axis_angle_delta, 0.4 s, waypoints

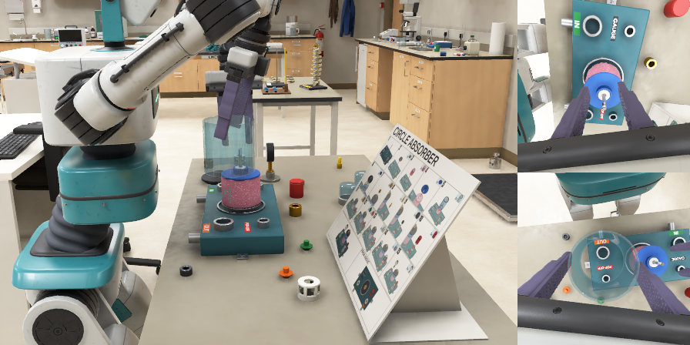R 297 -76 273, -27 9 -96, 34 94 -1, 106. L 329 97 204, 2 -12 -99, 99 17 0, 48. Base. Camera 214 -1178 506, 12 95 -29, 99 -13 -1

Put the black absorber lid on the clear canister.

right position: 3.3 12.3 3.8; rotation: 0.79 -0.56 -0.25 0.5; gripper: 9.9
left position: -1.0 13.0 -5.4; rotation: 0.98 0.19 0.00 3.2; gripper: 4.5
base: 0.0 0.0 0.0
